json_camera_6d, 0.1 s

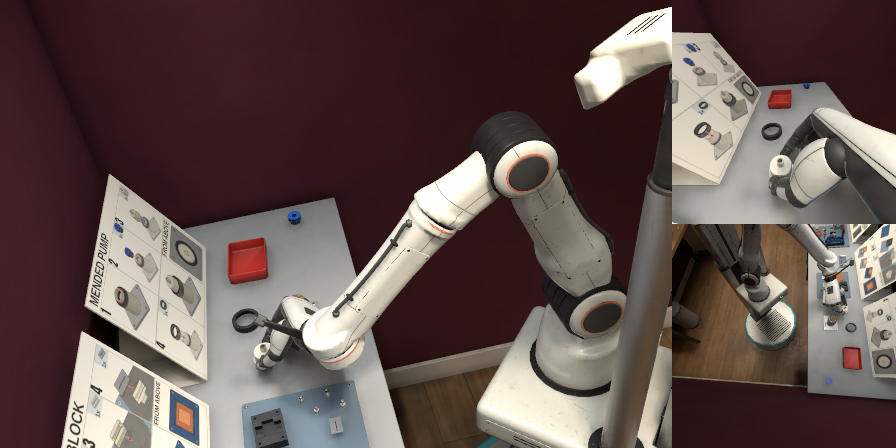R -140 253 1382, -51 63 59, 10 -64 76, 22, tips 21 36 176, 21 95 178, 9 64 89, -14 61 79, -31 59 72. Base. Camera 1069, -14 -77 -62
{"arm": {"position": [-0.140, 0.253, 1.382], "rotation": [-0.852, -0.450, -0.267, 0.097, -0.637, 0.764], "gripper": 0.022, "thumb": [0.021, 0.036, 0.176], "index": [0.021, 0.095, 0.178], "middle": [0.009, 0.064, 0.089], "ring": [-0.014, 0.061, 0.079], "little": [-0.031, 0.059, 0.072]}, "base": [0.000, 0.000, 0.000]}

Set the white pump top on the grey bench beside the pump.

{"arm": {"position": [-0.139, 0.257, 1.386], "rotation": [-0.853, -0.450, -0.266, 0.097, -0.636, 0.766], "gripper": 0.006, "thumb": [0.023, 0.051, 0.173], "index": [0.024, 0.080, 0.175], "middle": [0.009, 0.064, 0.089], "ring": [-0.014, 0.061, 0.079], "little": [-0.030, 0.059, 0.072]}, "base": [0.000, 0.000, 0.000]}
